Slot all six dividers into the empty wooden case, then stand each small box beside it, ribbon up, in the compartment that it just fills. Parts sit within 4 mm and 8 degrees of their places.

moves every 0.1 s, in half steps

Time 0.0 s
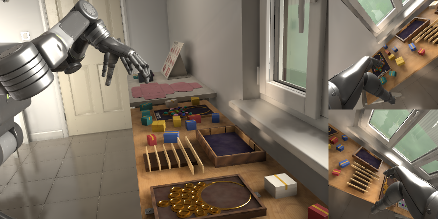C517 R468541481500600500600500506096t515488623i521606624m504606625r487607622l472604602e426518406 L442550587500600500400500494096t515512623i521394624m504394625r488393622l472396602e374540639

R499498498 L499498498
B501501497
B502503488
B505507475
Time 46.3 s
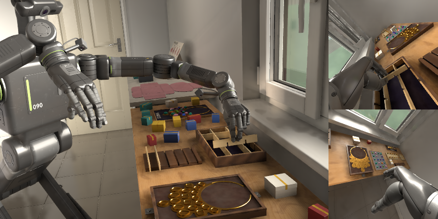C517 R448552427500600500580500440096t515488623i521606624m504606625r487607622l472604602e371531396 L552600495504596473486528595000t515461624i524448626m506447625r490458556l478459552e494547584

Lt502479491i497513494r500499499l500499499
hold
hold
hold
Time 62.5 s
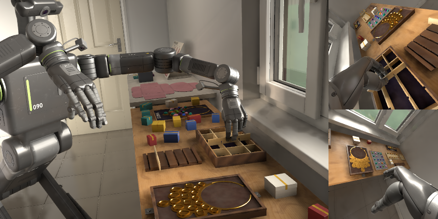C517 R448552427500600500580500440096t515488623i521606624m504606625r487607622l472604602e371531396 L550603504499599511494488599000t516461624i524446625m506448625r490457556l478458551e496539575

L497500500486500498500
L498500507480500497500
L497498510478500497500
L496500511479500498500
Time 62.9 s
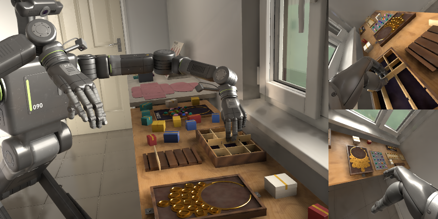C517 R448552428500600500580500440096t515488623i521606624m504606625r487607622l472604602e371531396 L550603504500600499494501600000t516461624i524446625m506448625r490457556l478458551e495542581

L495498514482500499500
L496498511489500498500
L498500504
L499500498
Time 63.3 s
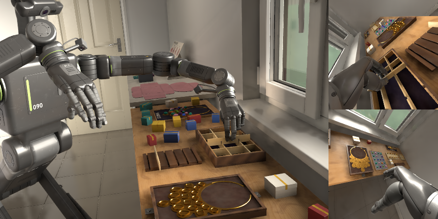C517 R448552427500600500580500440096t515488623i521606624m504606625r487607622l472604602e371531396 L550603505501600491494509599000t516461624i524446625m506448625r490457556l478458551e494544585

L499498496
L499496496
hold
hold
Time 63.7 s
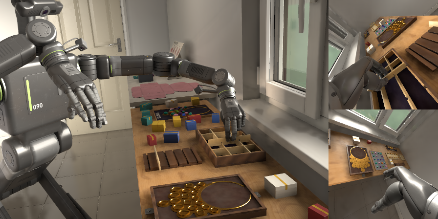C517 R448552428500600500580500440096t515488623i521606624m504606625r487607622l472604602e371531396 L550604505501600491494509599000t516461624i524447625m506448625r490457556l478458551e494544585

hold
L499498498
L499502498
L496504498
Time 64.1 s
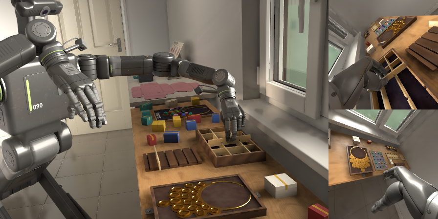C517 R448552428500600500580500440096t515488623i521606624m504606625r487607622l472604602e371531396 L550604505501600491494509599000t516461624i524447625m506448625r490457556l478458551e494544584

L496506498
hold
L500502500
L500502500
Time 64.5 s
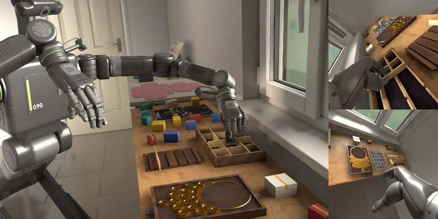C517 R448552428500600500580500440096t515488623i521606624m504606625r487607622l472604602e371532396 L550605505501600491494509599000t516461624i524447625m506448625r490457556l478458551e494545584

L499504498
L497506500e502498493
L497508500
L497506500
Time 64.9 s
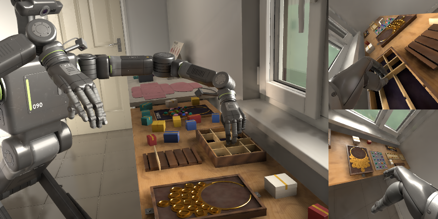C517 R448552427500600500580500440096t515488623i521606624m504606625r487607622l472604602e370531396 L550607505501600491494509599000t516461624i524446625m506448625r490457556l478458551e494545584

L497508500
L497502500i497511496
hold
hold
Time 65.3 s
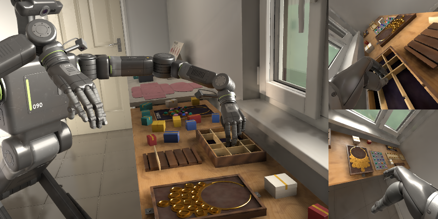C517 R448552427499600500580500440096t515488623i521606624m504606625r487607622l472604602e370531396 L550608505501600491494509599000t515461624i524447625m506448625r490457556l478458551e494546583

hold
L497496500t500489496i499505498m500505497
Lt501500500i501500500m500501500
L497496500t500501500i500499500m500499500
L497494500t500501500i500498500m500498500
